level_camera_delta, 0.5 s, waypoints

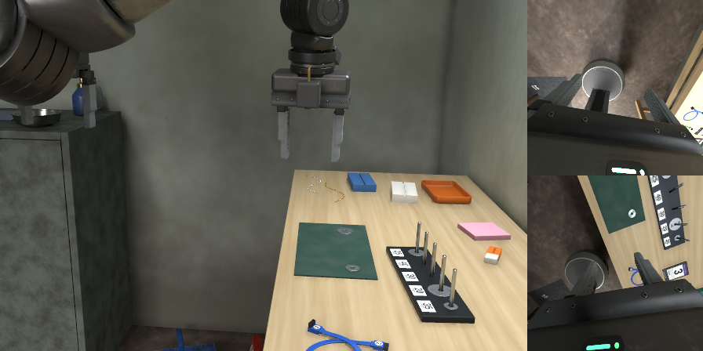R 72 176 805, 2 99 10, 98 1 -21, 66. L -353 153 932, 0 100 0, 97 0 -22, 110. Camera 399, 0 26 97, 100 -1 0

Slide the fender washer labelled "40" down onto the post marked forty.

R697524472545492492481 L501500499500500500500
